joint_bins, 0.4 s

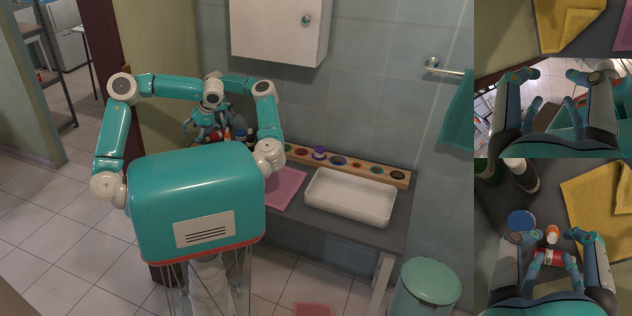R joints 104 43 -93 62 -67 99 143, 549 -231 115, -22 -13 -97, 24 95 -18, 45, tips 0 -29 123, 29 0 123, 0 29 123, -29 0 123. L joints 144 16 -75 92 -59 103 11, 269 -57 275, 34 30 -89, 1 -95 -31, 56, tips 0 34 123, 35 0 123, 0 -35 123, -35 0 123. Torso joints 323. Base. Camera -925 95 1020, 78 -20 -59, -27 -96 -3

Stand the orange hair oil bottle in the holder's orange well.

125 130 127 133 127 125 130 91 128 128 128 128 128 128 128 128 128 128 128 128 128 128 128 128 128 128 128 113 128 128 128 128 128 128 128 128 128 128 128 128 128 128 128 128
